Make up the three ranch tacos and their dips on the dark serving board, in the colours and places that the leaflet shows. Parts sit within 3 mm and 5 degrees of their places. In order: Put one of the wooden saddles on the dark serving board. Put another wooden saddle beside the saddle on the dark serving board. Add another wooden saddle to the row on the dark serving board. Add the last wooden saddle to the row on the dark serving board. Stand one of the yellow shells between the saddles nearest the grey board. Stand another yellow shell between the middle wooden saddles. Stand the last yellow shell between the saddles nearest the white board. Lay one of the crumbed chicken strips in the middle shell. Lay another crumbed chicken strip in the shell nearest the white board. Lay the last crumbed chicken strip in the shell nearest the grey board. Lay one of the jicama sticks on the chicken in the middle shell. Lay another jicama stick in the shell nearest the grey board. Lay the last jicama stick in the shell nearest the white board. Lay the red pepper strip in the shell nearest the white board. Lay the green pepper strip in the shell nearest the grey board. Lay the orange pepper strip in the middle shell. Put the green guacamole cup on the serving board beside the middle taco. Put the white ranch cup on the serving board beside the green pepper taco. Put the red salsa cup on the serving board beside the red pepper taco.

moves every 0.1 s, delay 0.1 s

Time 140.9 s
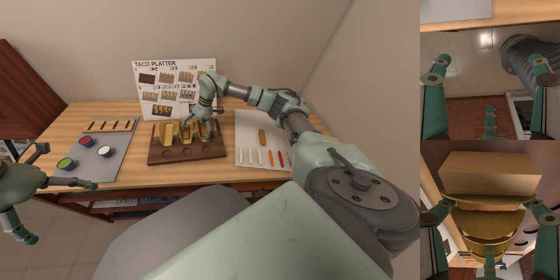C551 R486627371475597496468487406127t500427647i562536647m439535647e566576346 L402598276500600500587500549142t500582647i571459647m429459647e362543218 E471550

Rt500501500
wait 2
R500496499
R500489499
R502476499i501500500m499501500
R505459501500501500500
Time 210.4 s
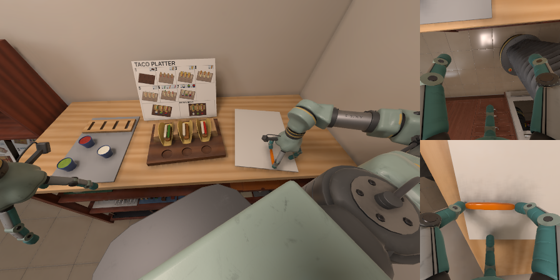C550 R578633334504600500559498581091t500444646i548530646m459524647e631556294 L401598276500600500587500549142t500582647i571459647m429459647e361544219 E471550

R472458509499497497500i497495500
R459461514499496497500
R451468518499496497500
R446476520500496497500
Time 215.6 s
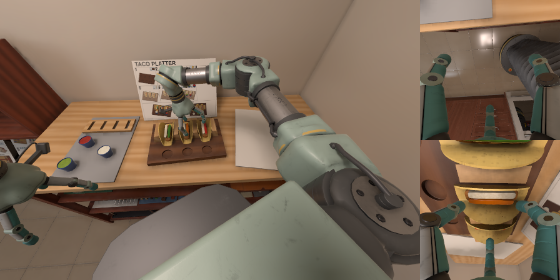C551 R479618370523597503534489593096t500446647i549528647m452528647e533551349 L402598276500600500587500549142t500582647i571459647m429459647e362543218 E471550

R478466462499497506500t500504500i491495500m504498500
R471478453499496506500t500503500i496498500m504498500
R468486449499496507500t500504500i496498500m504498500
R467493448498496507500t500504500
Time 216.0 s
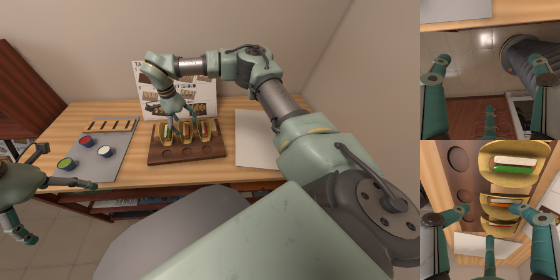C550 R470607357516599504531491595079t500452646i540523647m459524647e532545349 L402598276500600500587500549142t500582647i571459647m429459647e362543218 E471550

R467496448498496507500t500501500i497498500
R467498448498496507500t500501500i499499500
R467498448498496507500t500502500i498499500m502498500
R468500449498496507500t500502500i499500500m501499500
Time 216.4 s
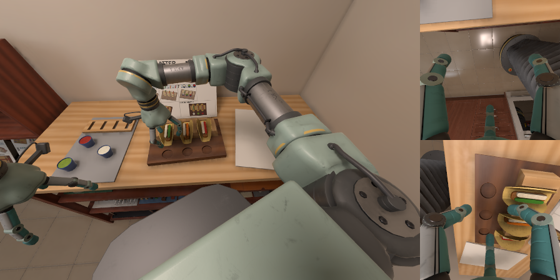C551 R457606337507600502526496596074t500455647i538522647m461522647e524546347 L402598276500600500587500549142t500582647i571459647m429459647e362543218 E471550

R471502452498496506500t500501500i500501500
R478505464498498505500i501500500
R487507477499499503500
R494507489
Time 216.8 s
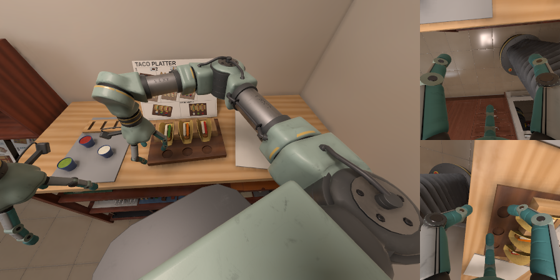C550 R447607322501600500523500597072t500456647i538522647m462522647e514550344 L402598276500600500587500549142t500582647i571459647m429459647e363544218 E471550

hold
hold
hold
hold
B501503499
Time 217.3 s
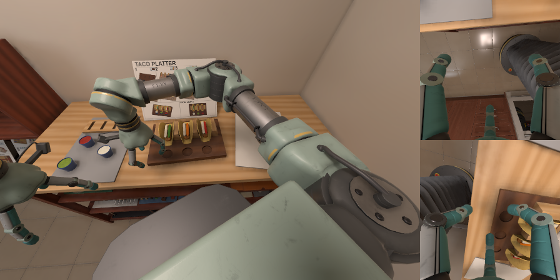C550 R445609320500600500522500597072t500456647i538522647m462522647e512552343 L402598276500600500587500549142t500582647i571459647m429459647e362543218 E471550

B504510498
B507518496
B510526494
B513534492
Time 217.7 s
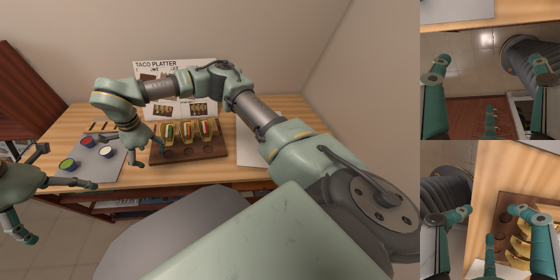C551 R444608320499600500522500597072t500456647i538522647m462522647e510552343 L401598276500600500587500549142t500582647i571459647m429459647e361544218 E471550

R498499498 B516541490
B518546489
B520551488
B522556487
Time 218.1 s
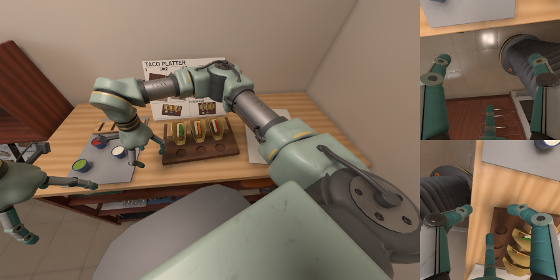C550 R445609320500600500522500597072t500456647i538522647m462522647e511552343 L401598276500600500587500549142t500582647i571459647m429459647e362544218 E471550

B523559486
B524561486
B525563486
B525563486
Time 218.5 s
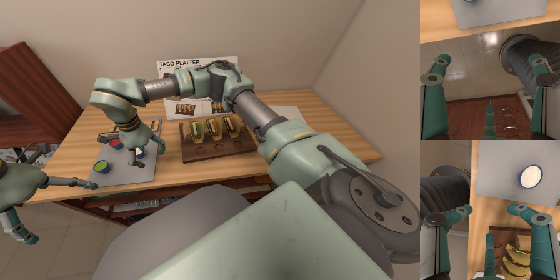C550 R445609320500600500522500597072t500456647i538522647m462522647e511552344 L402598276500600500587500549142t500582647i571459647m429459647e362544218 E471550

B524562485
B523560486
B522556487
B520552488
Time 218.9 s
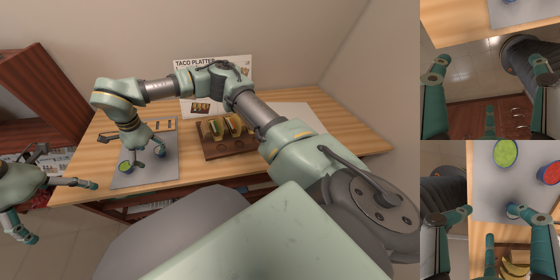C550 R446609320500600500523500597072t500456647i538522647m462522647e512552344 L402598276500600500587500549142t500582647i571459647m429459647e363543218 E471550

B518547489
B516541490
B514534492
B511527494
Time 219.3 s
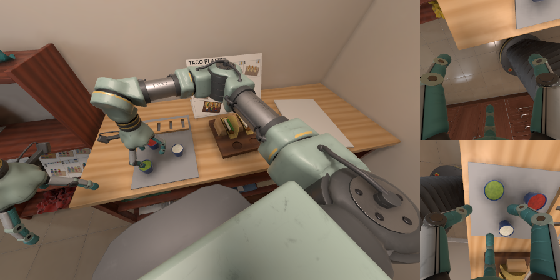C550 R446609320500600500523500597072t500456647i538522647m462522647e513552344 L402598276500600500587500549142t500582647i571459647m429459647e364543219 E471550

B507519496
B504511497
hold
hold
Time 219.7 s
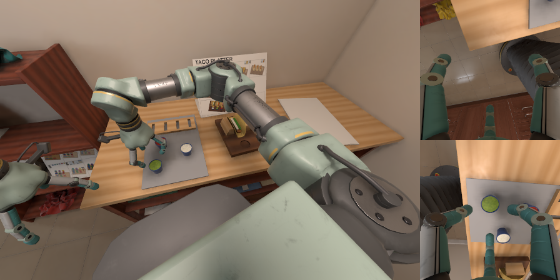C550 R446609320500600500523500597072t500456647i538522647m462522647e514552344 L403598276500600500587500549142t500582647i571459647m429459647e364543219 E471550

hold
hold
hold
hold
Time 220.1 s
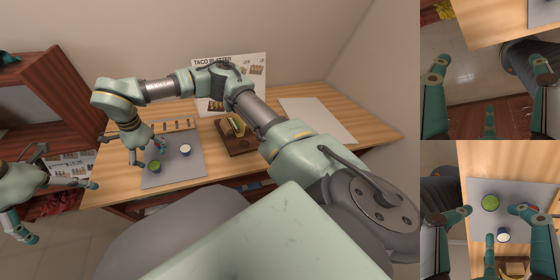C551 R445609320500600500523500597072t500456647i538522647m462522647e511552343 L402598276500600500587500549142t500582647i571459647m429459647e362543218 E471550

hold
hold
hold
hold
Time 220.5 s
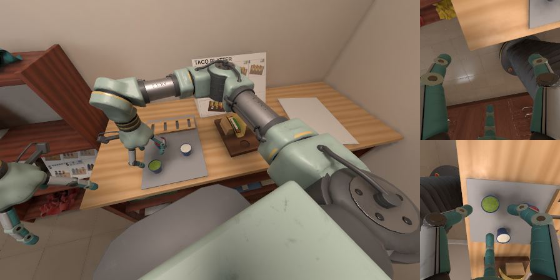C550 R445609320500600500522500597072t500456647i538522647m462522647e512552344 L402598276500600500587500549142t500582647i571459647m429459647e363544218 E471550

hold
hold
R501502499
R502508499
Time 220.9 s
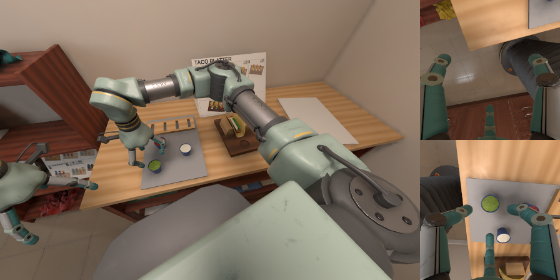C550 R445609320500600500522500597072t500456647i538522647m462522647e512552344 L402598276500600500587500549142t500582647i571459647m429459647e362543218 E471550

R502518498
R502527498500499500500
R502530499
R502525499
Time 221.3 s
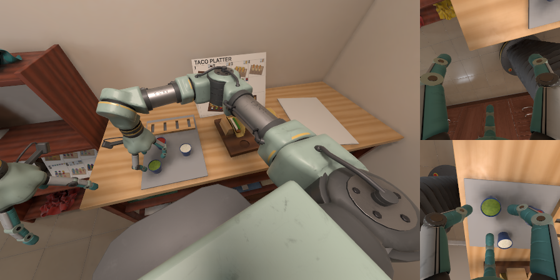C550 R445616320500600500522500598072t500456647i538522647m462522647e512556343 L402598276500600500587500549142t500582647i571459647m429459647e362543218 E471550

R501516499
hold
hold
R502499500
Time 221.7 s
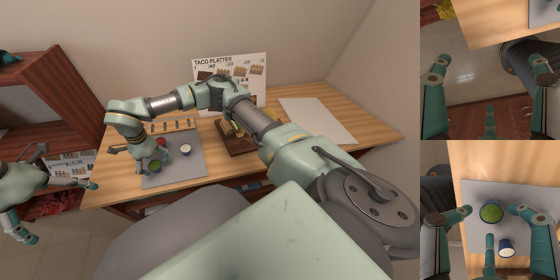C550 R445622319500600500522500598072t500456647i538522647m462522647e512560343 L402598276500600500587500549142t500582647i571459647m429459647e362543218 E471550

hold
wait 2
R501501500
R501507501
R501513502
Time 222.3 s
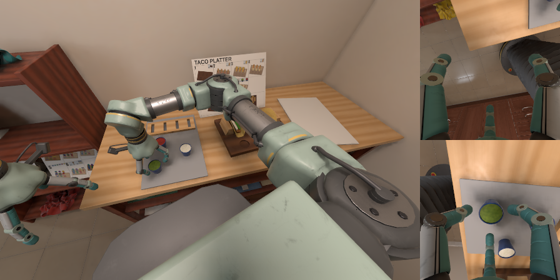C550 R445622320500600500522500598072t500456647i538522647m462522647e512561343 L402598276500600500587500549142t500582647i571459647m429459647e362543218 E471550

R501516501500499500500
R501515501
R501512500
R501508500t500507500i494497500m506497500
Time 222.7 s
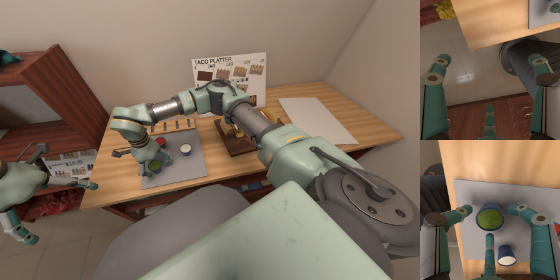C550 R445628320500600500521500598072t500456647i538522647m462522647e512564343 L402598276500600500587500549142t500582647i571459647m429459647e362543218 E471550

Rt500512500i489494500m511494500
Rt500512500m511494500
Rt500512500i489494500m511494500
Rt500506500i495497500m505497500
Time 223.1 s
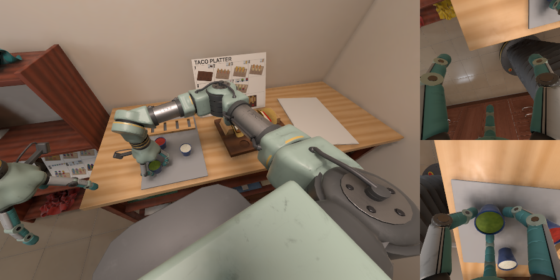C550 R445630320500600500521500598050t500467647i529517647m472516647e512565343 L402598276500600500587500549142t500582647i571459647m429459647e362543218 E471550

Rt500502498i496498498m504498498
Rt500504498i494496497m506497497
Rt500504498
hold
Rm505497498
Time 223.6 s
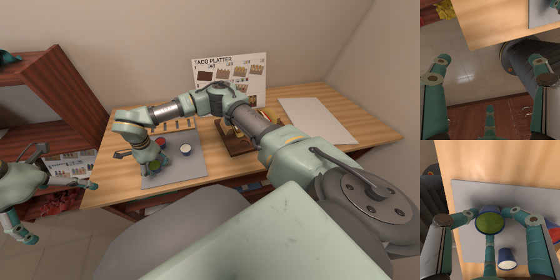C550 R445630320500600500521500598047t500468646i528516646m473516646e512565343 L402598276500600500587500549142t500582647i571459647m429459647e362543218 E471550

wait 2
R501496499
R501491499
R504483500500501501500
R511473503500504501500
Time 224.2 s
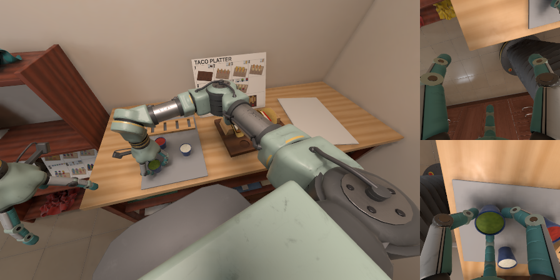C550 R445629320500600500521500598047t500468646i528516646m473515646e512565343 L402598276500600500587500549142t500582647i571459647m429459647e362543218 E471550

R523467506500509500500
R538468511500515500500
R550474514499520500500
R557481518500523500500
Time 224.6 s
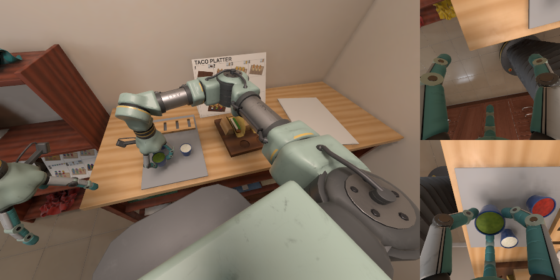C550 R455618323499600500534500594047t500468646i528516646m473515646e519559346 L402598276500600500587500549142t500582647i571459647m429459647e363543218 E471550

R559487518500523499500
R560492518500523499500
R560495518499523499500
R560497518499523500500
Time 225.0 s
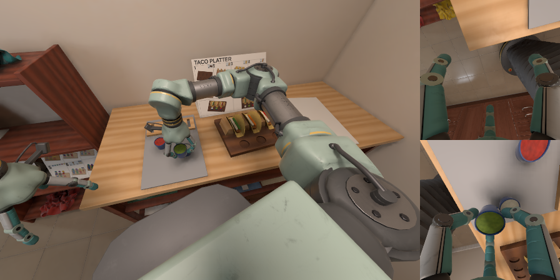C551 R475614330500600500560500580047t500468646i528516646m473515646e540556350 L402598276500600500587500549142t500582647i571459647m429459647e362543218 E471550

R560498518500522500500
R561499518500522500500
R561499518500522499500
R560499518500523499500
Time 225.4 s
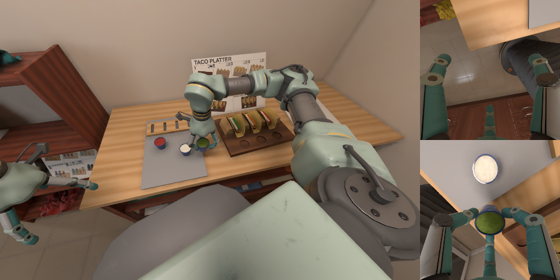C551 R497614337499600500580501560047t500468646i528516646m473515646e564557349 L402598276500600500587500549142t500582647i571459647m429459647e362544218 E471550

R560499518500523499500
R560499518500523500500
R560499518500523500500
R560499518500522500500
